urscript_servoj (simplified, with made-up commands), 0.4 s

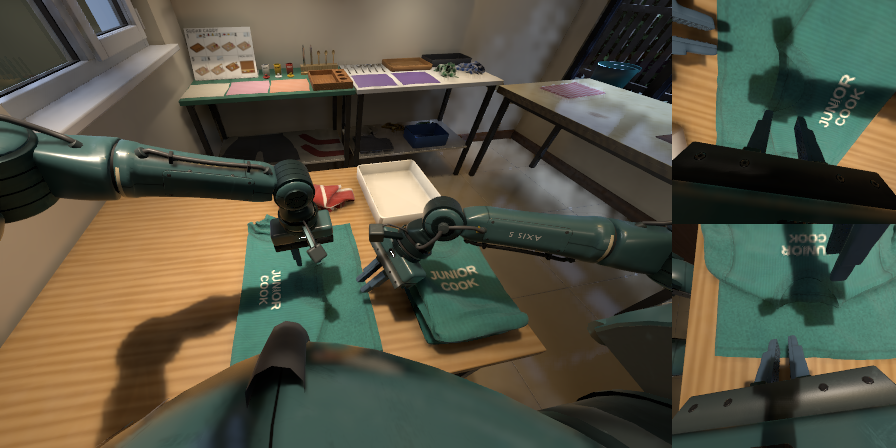R joints 58 60 -79 122 -93 55 -48, 358 -120 859, 0 56 -83, 98 17 12, 14. L joints 96 13 -111 96 91 -67 85, 428 -8 878, 6 -5 -100, -3 100 -5, 31. Torso joints 383. Base. Head -10 46. Camera 108 -14 1312, 68 -12 -72, -17 -99 0
right: servoj([1.0115, 1.0499, -1.3762, 2.1227, -1.6235, 0.9550, -0.8385])
right: rq_move(224)
left: servoj([1.6837, 0.2185, -1.9329, 1.6777, 1.5956, -1.1724, 1.4752])
left: rq_move(182)
set_torso([0.383])
set_base([0.000, 0.000, 0.0000])
set_head([-0.1734, 0.8045])

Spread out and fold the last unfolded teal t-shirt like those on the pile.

right: servoj([0.9441, 0.9954, -1.3426, 1.9332, -1.4574, 0.8668, -0.8871])
left: servoj([1.6453, 0.1900, -1.9765, 1.6977, 1.5899, -1.1686, 1.4886])
